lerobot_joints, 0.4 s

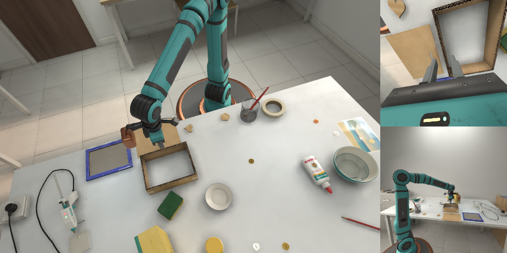R joints 32 -2 111 0 71 44, 535 -301 122, 0 0 -100, 97 23 0, 31. Base. Camera 998 -122 890, -56 -5 -82, 5 99 -10
{"j1.pos": 32.4, "j2.pos": -1.8, "j3.pos": 111.0, "j4.pos": 0.2, "j5.pos": 70.7, "j6.pos": 44.3, "grip.pos": 28, "forward.pos": 0.0, "left.pos": 0.0, "turn_left.pos": 0.0}

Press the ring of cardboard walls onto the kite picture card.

{"j1.pos": 32.3, "j2.pos": -0.6, "j3.pos": 114.1, "j4.pos": 0.1, "j5.pos": 66.2, "j6.pos": 44.5, "grip.pos": 25, "forward.pos": -0.1, "left.pos": 0.1, "turn_left.pos": 0.0}
